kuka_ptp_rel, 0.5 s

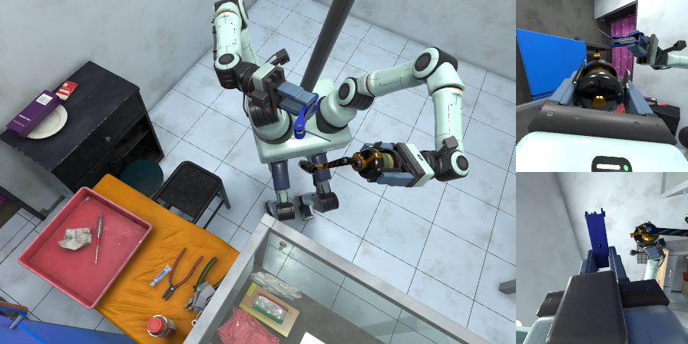R joints 3 -44 0 114 84 43 -2, 238 -191 631, 80 54 25, 18 18 -97, 26. L joints -10 13 9 85 85 78 62, 347 -52 533, -9 -95 30, -98 3 -20, 76. Torso joints 152. Camera 632 -415 1158, -45 15 -88, 24 97 4

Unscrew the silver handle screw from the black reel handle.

R: PTP_REL {A1 4.68, A2 1.89, A3 -3.37, A4 -6.91, A5 -14.12, A6 14.91, A7 27.04}
R: GRIP(0.0)
L: PTP_REL {A1 -0.29, A2 4.95, A3 0.69, A4 -9.76, A5 -5.33, A6 8.52, A7 0.85}
L: GRIP(37.0)
